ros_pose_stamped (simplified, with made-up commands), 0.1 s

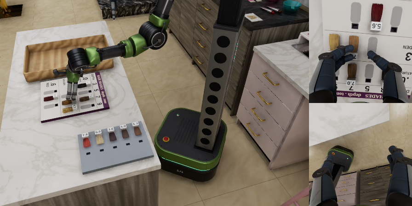R 661 -181 98, 2 1 -100, 47 -88 0, 126, tips 0 -75 146, 12 74 147, -12 74 147. L 472 596 46, 23 22 -95, 64 -77 -2, 32, tips 0 25 145, 12 -24 147, -12 -23 143. Base. Camera -257 1334 845, 29 -69 -67, -93 -38 0
right_pose: {position: {x: 0.6612, y: -0.1807, z: 0.0981}, orientation: {x: -0.970, y: -0.244, z: -0.012, w: 0.002}}
right_gripper: {position: 0.1261}
right_thumb: {thumb_x: 0.0000, thumb_y: -0.0748, thumb_z: 0.1456}
right_index: {index_x: 0.0115, index_y: 0.0736, index_z: 0.1467}
right_middle: {middle_x: -0.0115, middle_y: 0.0736, middle_z: 0.1467}
left_pose: {position: {x: 0.4722, y: 0.5963, z: 0.0464}, orientation: {x: -0.929, y: -0.332, z: -0.148, w: 0.066}}
left_gripper: {position: 0.0318}
left_thumb: {thumb_x: 0.0000, thumb_y: 0.0251, thumb_z: 0.1454}
left_index: {index_x: 0.0115, index_y: -0.0241, index_z: 0.1466}
left_middle: {middle_x: -0.0115, middle_y: -0.0234, middle_z: 0.1427}
base: {forward: 0.0000, left: 0.0000, turn_left: 0.000}

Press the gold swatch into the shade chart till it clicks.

right_pose: {position: {x: 0.6625, y: -0.1793, z: 0.0979}, orientation: {x: -0.970, y: -0.244, z: -0.011, w: 0.000}}
left_pose: {position: {x: 0.4725, y: 0.5917, z: 0.0285}, orientation: {x: -0.929, y: -0.333, z: -0.150, w: 0.053}}
left_gripper: {position: 0.0329}
left_thumb: {thumb_x: 0.0000, thumb_y: 0.0246, thumb_z: 0.1453}
left_index: {index_x: 0.0115, index_y: -0.0238, index_z: 0.1466}
left_middle: {middle_x: -0.0115, middle_y: -0.0254, middle_z: 0.1492}
